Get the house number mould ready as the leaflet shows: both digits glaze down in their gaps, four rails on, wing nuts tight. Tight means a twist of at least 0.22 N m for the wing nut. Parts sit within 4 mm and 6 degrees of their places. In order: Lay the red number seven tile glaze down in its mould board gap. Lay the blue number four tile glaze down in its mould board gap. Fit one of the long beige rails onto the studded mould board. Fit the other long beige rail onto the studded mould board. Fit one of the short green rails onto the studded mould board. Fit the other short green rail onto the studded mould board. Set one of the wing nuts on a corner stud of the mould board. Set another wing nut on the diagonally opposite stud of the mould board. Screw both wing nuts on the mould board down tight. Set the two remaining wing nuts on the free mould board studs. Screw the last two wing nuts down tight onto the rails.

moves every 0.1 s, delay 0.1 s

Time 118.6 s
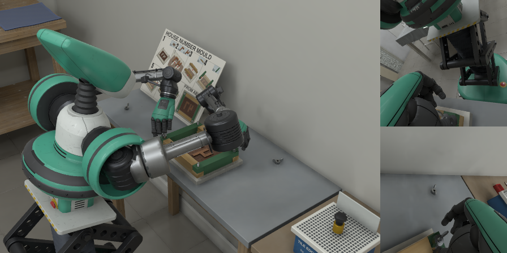C533 R540754605501600499596499471026t510518625i515574625m506544574r490540566l479539559e521688530 L468752621499600498531502595024t518480624i515426625m507457574r490459566l479461559e404724667

R498492492t506499500 L502482500502499499500t497500500
R499482494t504501500 L508491504505496498500
R498482498501498502500t501502500 L511498506507494498500
R497491500501496505500t499503500 L511500506508494498500e505492501
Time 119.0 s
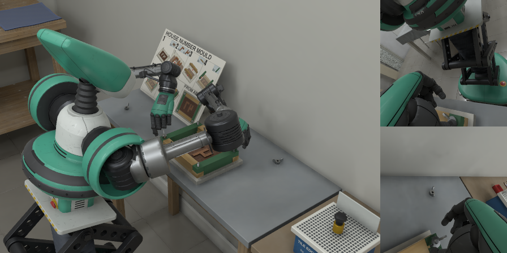C533 R540749603501600500596499472027t516517625i515574625m506544574r490540566l479539559e521686526 L470747622501600503528497596025t515481625i515426625m507457574r490459566l479461559e406721667

R496498500501495507500 L509500504506484499500e496493503
R496500500502494508500 L505499502503468500500e480496506
R496500501502483506500e503499484 L501499501501457500500e469497507
R498500501501465503500e504498473 L499500501500454499500
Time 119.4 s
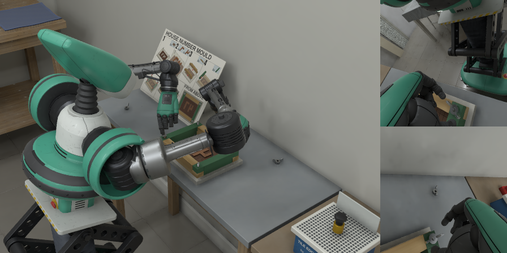C533 R538748604491600502598509482025t515519625i515574625m506544574r490540566l479539559e522686521 L473747624499599511494489599025t515481624i515426625m507457574r490459566l479461559e399719670

R499499501500454501500 L500499500500454499500
R500499500500450500500 L501498499499454500500
R500500500501449500500 L501499499499466500500
R500500501501450500500e502510472 L500500500500484499500
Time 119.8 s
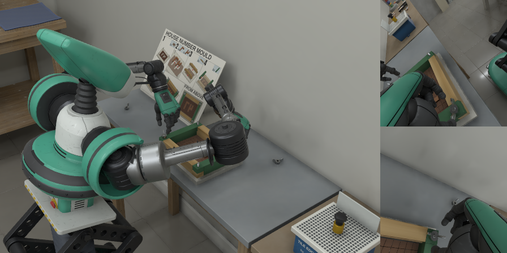C533 R537748604491599494588511547025t515519625i515574625m506544574r490540566l479539559e524689508 L473747624493599508433489574025t515481624i515426625m507457574r490459566l479461559e388717671

R500500501501450500500 L500500500500496500500
R499500501501450500500
R499500501501450500500
R500500500501450500500e502513502 L499500500
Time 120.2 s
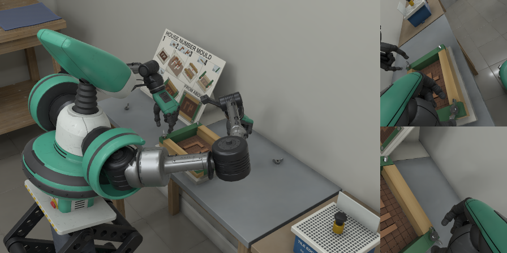C533 R537748604497599490532511594025t515519625i515574625m506544574r490540566l479539559e525695502 L473747624492599507428490568025t515481624i515426625m507457574r490459566l479461559e387717671

R500499500500450500500
R499499500500449500500
R498500500500449500500
R499500500501450500500e500509533
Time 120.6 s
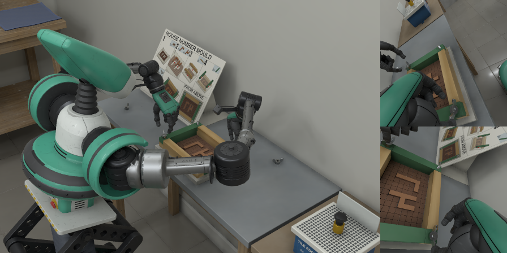C533 R537748604505599490460511591025t515519625i515574625m506544574r490540566l479539559e526701510 L473747624492599507428490569025t515481624i515426625m507457574r490459566l479461559e387717671

R499500500501450500500
R499500499500450500500
R499500499500462500500
R499499500500482500500
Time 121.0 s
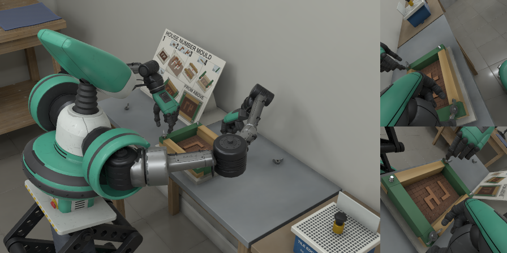C533 R537748604509600496409510541025t515519625i515574625m506544574r490540566l479539559e524703525 L473747624492599507428489569025t515481624i515426625m507457574r490459566l479461559e387717671

Re499496505
hold
hold
R500501500t500501500 L500501500t500499500i500499500
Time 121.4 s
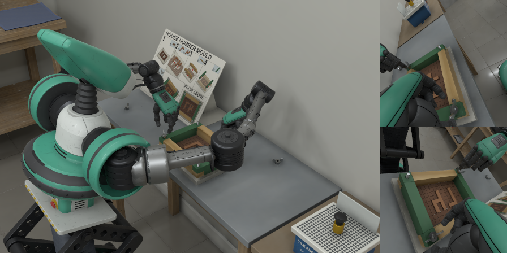C533 R537748604509600497406510533025t515519625i515574625m506544574r490540566l479539559e524702526 L473747623492599507428489569025t515481624i515426625m507457574r490459566l479461559e387717671

R500504500t500506500i500495500 L500504500500504500500t500495500i500505500
R500507499500501500500 L500507500500507500500i500510500
R501508499t500505500 L500508500500506500500t500495500
R501508500t500505500i500495500 L500508500t500496500i500504500
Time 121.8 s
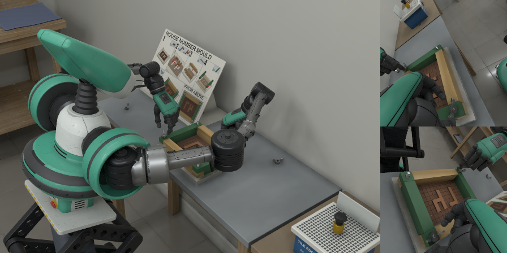C533 R537750604509600497406510534018t515524625i515570625m506543574r490540566l479539559e524703525 L473749624493599508433490573018t515477624i515432625m507457574r490459566l479461559e387718671

R500508500t500504500i500495500 L500508500t500496500i500502500
R499508500499504500500t500501500i500499500 L499508500500503500500t500498500i500499500
R500505500499522500500t500506499i500495499m500500499r500500499 L499506500500520500500t500496499i500505499
R501502500500541499500t500501500i500498500m500500501r500501500e506497464 L499503499500540500500t500498500i500501500e523504498
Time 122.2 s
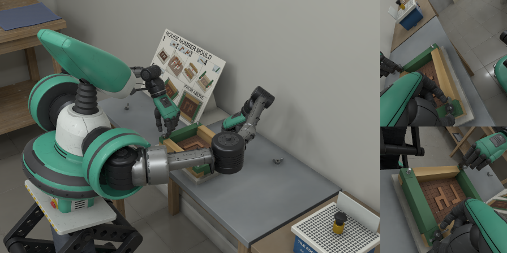C533 R537754604509599495409510540013t515527625i515567625m506543574r490540566l479539559e525705523 L473753624493599508438489577013t515473624i515434625m507457574r490459566l479461559e389720670

R502500499501551499500t500504499i500496499m500500499 L500501498500549500500t500497500i500502500
R502500500501553500500t501508498i501492498m500500498r500501498l500500498 L499500499501551500500t500493499i501506499m500499498r500500498l500500498
R501500500501553501500t501510497i501489497m500500497r500500497e500487466 L498501499500551500500t500491498i501508498m500500497r500500497
R501499500500553500500t502508498i501491498m500500497r500500497l501500497 L499501500500551500500t500491498i502509498m500500497l501500497
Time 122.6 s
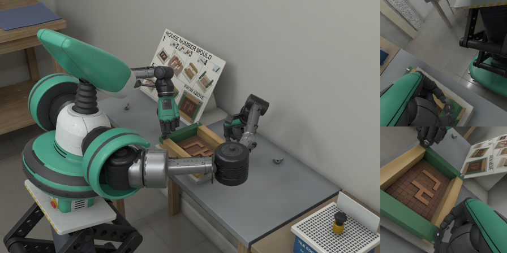C533 R537754604504599490460511591008t514531624i516565625m506544573r490541565l479539558e526701506 L473753624501599511504489599010t516471624i515436625m507457573r490459565l479461558e403722668

R501499499500552500500t502506499i500493499m500500497r500500497 L499500500500550500500t499494498i501507498m500500497r500500497e534492493
R501499499501551500500t503504499i500495499m500500497r500500497l501501498 L498500500501549500500t498496499i501505499m500500497r500500497l501499498e529476496
R502499499500551500500t504503500m500500497l500500498 L498500501501549500500t496497499i500503499m500500497l500500498e524464497
R502499498500550499500t505501500i499497499m500500497r500501497l500500498 L499500502501548500500t495498500i500502500r500499498l500499498e522459495
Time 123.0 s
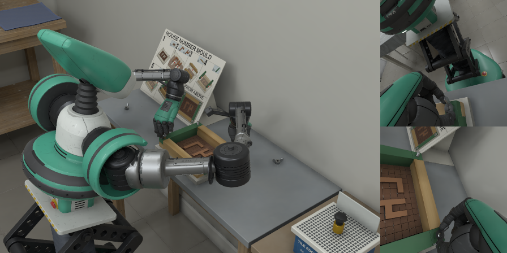C533 R537754604496599490533510594007t510532623i516564625m506544569r490541561l479540555e525694502 L473753623508599507570490571008t521470624i515436625m507457569r490459561l479460555e416713665

R502499498500535499500t506501500r500501499l500501499 L498500503501532500500t494499500r500499500l500499500e513471496
Rt507501500i498498499m500500501r500501500l500501500 L498500502501513500500m499500501l500500501
Rt508501501i498500500m500500503r500500502l500500502 Li500502500m499500502r499500502
R502499499499502499500r500499503 Lm500500503l500501502
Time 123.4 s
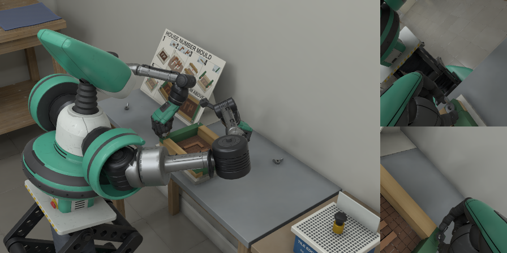C533 R537754604493600493566510575009t506529623i517562625m506544567r490541560l479541554e524692504 L473753623510599504591490540009t525471625i515437625m506457568r490459561l479460555e420706664

Rm500500503l500499502 L499500501500501500500t491498500m500500503r500501502
Rt509503500 Li500500499l500500502
Rm500500502r500500501l501500502 Lt491498499m500500502r500500502
R502499500499504500500t509503500r500500501 Li500499500
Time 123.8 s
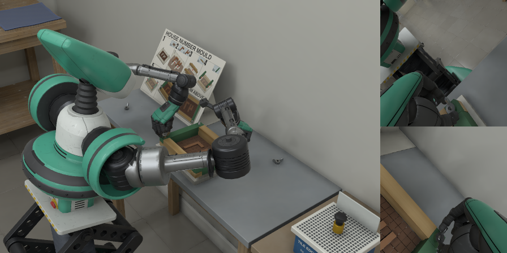C533 R537754604493600493566510574010t506527624i517561625m506543571r490540563l478539557e524692504 L473753624509599504591490540010t524472625i515437625m506457571r490460563l478460557e420706664

R502499499499511500500m500500501
R502499499500518500500m500500501r500500501
R502499499500521500500t510503501i498503501 Li501500500
R502499499499520500500 Li500499500
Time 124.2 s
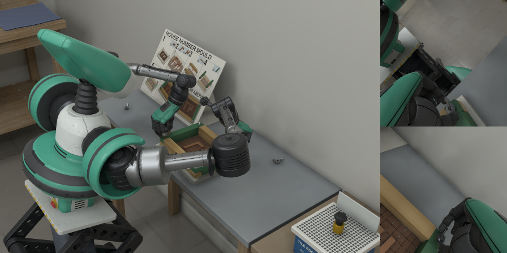C533 R537754604491599494578510562010t503527623i517560625m506543572r490540564l479540558e524691506 L473753624509599504591490540010t524472624i515437625m507457572r490459564l478460558e420706664

R502499500499513499500
R501499500
Rr500500501 Li500499500
Lt491497500
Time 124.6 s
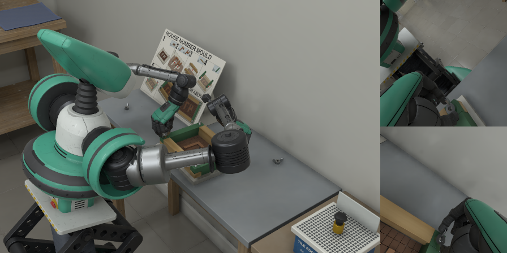C533 R537754604491599495585510551010t501526623i517559625m506543572r490540564l479540558e524691508 L473753624509599504591490540010t524472624i515438625m507457572r490459564l478460558e420706664

R501499500499497500500m500500501 L499500499500495500500i500501500e498495501
R501499500499481500500 L499500499500480500500t491496499m500499499r500500499e489489505
R501495501500470500500 L499496499500469499500i500499500l501500499
R501484501500474500500 L500485499500473499500t494497499i500499500
